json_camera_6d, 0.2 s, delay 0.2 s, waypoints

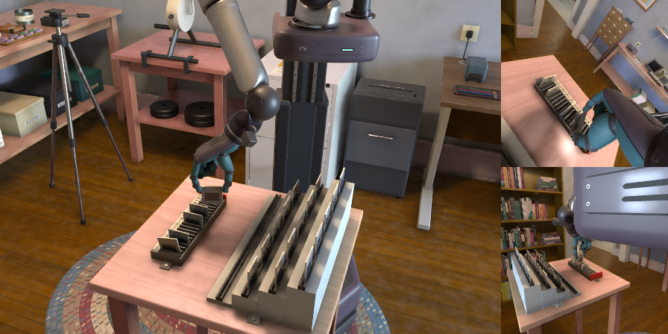R -91 48 1112, -2 87 49, -100 -1 -1, 29, tips 15 16 124, 15 76 125, 6 44 65, -10 41 58, -21 41 53. Base. Camera 720, 2 -86 -51
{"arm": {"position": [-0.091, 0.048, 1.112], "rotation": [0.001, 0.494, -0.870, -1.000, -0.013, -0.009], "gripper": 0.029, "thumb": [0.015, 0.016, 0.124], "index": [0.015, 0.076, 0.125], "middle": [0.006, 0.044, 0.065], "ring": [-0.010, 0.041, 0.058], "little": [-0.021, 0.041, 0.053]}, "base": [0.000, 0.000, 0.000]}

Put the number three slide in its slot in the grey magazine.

{"arm": {"position": [-0.103, 0.031, 1.173], "rotation": [-0.339, 0.473, -0.813, -0.941, -0.189, 0.282], "gripper": 0.015, "thumb": [0.015, 0.023, 0.124], "index": [0.016, 0.070, 0.124], "middle": [0.006, 0.044, 0.065], "ring": [-0.010, 0.041, 0.058], "little": [-0.021, 0.041, 0.053]}, "base": [-0.001, 0.000, 0.000]}
